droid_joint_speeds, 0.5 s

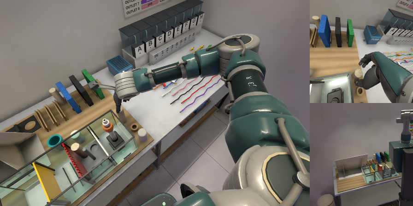R joints 79 45 -102 111 44 -64 107, 529 -74 150, -6 30 -95, 93 -33 -17, 45, tips 15 17 124, 23 77 125, 6 77 125, -10 40 66, -21 39 60. Torso joints 772. Base. Head -28 54. Camera 118 -38 703, 51 -27 -82, -47 -88 0

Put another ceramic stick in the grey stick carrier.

[-0.07, -0.01, -0.01, -0.04, -0.07, 0.04, 0.01, 0.53, 0.000, 0.000, 0.000, 0.000, 0.000, 0.000, 0.000, 0.000, 0.000, 0.000, 0.000, 0.000, 0.000, 0.000, 0.000, 0.000, 0.000, 0.000, 0.000, 0.00, 0.00]
